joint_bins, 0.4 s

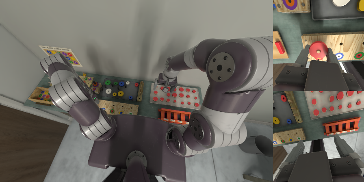R joints -16 8 11 124 0 37 16, 345 -105 319, 0 0 -100, 0 -100 0, 94. L joints 46 35 46 92 0 7 -59, 280 419 70, 0 0 -100, -22 -97 1, 54. Torso joints 837. Base. Camera 6 12 874, 47 7 -88, 16 -99 0

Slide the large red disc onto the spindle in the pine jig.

128 128 128 128 128 128 128 255 128 142 130 118 128 122 128 120 128 128 128 128
